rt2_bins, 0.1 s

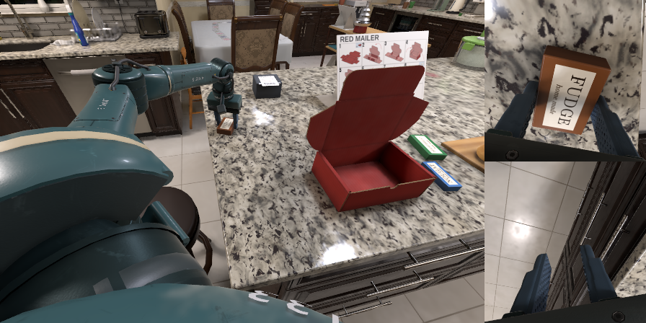R 422 -233 1060, 17 0 -98, 1 100 0, 32. L 513 584 934, 15 10 -98, -53 85 1, 54. Base. Head 46 42. Camera 87 60 1349, 52 54 -67, 72 -69 0

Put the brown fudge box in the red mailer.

0 128 128 128 128 128 128 180 127 128 141 128 128 128 151 128 128 128 128 128
